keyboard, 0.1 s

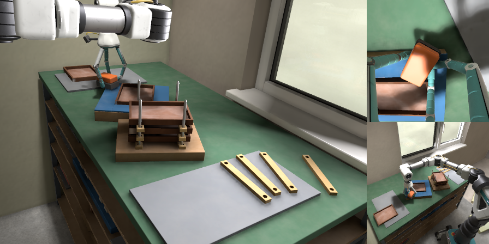R -255 431 1190, 5 100 -3, 51 0 86, 34, tips 0 -45 199, 6 12 194, -5 12 194. Base. Camera 1290, 4 44 90, 100 -8 0

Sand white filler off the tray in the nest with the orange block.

> d2 f1 s16 x15
